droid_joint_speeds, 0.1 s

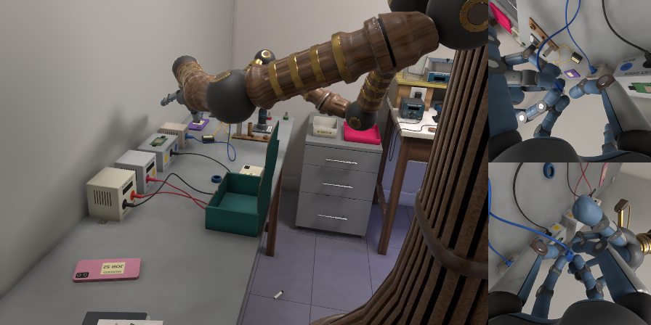R joints 84 24 -58 102 78 -88 -39, 653 -389 1005, 52 69 -50, 58 14 80, 19, tips 0 -18 179, 21 0 179, 2 20 179, -21 -1 180. L joints -1 63 -79 66 86 -43 -34, 695 -387 1000, 3 -77 -64, -2 64 -77, 6, tips 0 13 162, 146 0 158, 0 -13 162, -138 0 164. Torso joints 440. Base. Camera 329 1040 1465, 13 -90 -42, -98 -17 5

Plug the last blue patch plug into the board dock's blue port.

[0.00, 0.00, 0.00, 0.00, 0.00, 0.00, 0.00, 0.98, 0.000, 0.000, 0.000, 0.000, 0.000, 0.000, 0.000, 0.000, 0.000, 0.000, 0.000, 0.000, 0.23, 0.03, 0.01, 0.26, -0.04, -0.13, 0.08, 0.87, 0.000, -0.011, -0.006, 0.000, 0.000, 0.000, 0.008, 0.029, -0.007, 0.000, 0.000, 0.000, 0.000, 0.000, 0.000, 0.00]
